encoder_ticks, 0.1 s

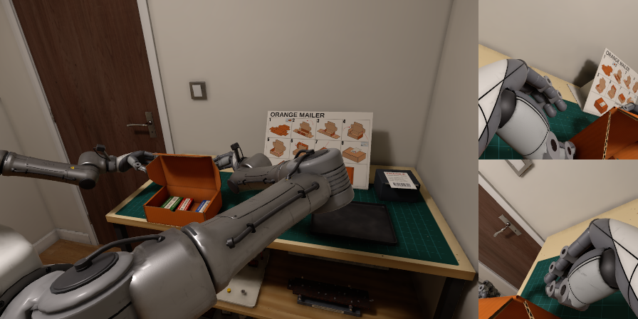R joints 81 53 -95 91 79 9 94, 780 -46 998, -6 95 -31, 100 5 -3, 0, tips 17 44 133, 25 55 135, 7 54 135, -11 55 131. L joints 77 67 -96 99 71 16 94, 743 155 997, 0 -95 -31, -100 2 -4, 42, tips 14 -20 134, 25 -77 135, 6 -78 135, -11 -80 132. Torso joints 655. Base. Camera -43 -444 1419, 86 30 -41, 29 -95 -7
2973,2651,970,3080,2949,2147,3113,0,17,44,133,25,55,135,7,54,135,-11,55,131,2920,2807,957,3171,2859,2226,3121,42,14,-20,134,25,-77,135,6,-78,135,-11,-80,132,655,0,0,2048

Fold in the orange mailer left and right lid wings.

2972,2651,970,3080,2949,2147,3113,0,18,47,133,24,52,134,7,54,135,-11,55,131,2923,2799,967,3180,2886,2203,3108,34,15,-24,134,25,-72,135,6,-73,135,-11,-74,132,655,0,0,2048
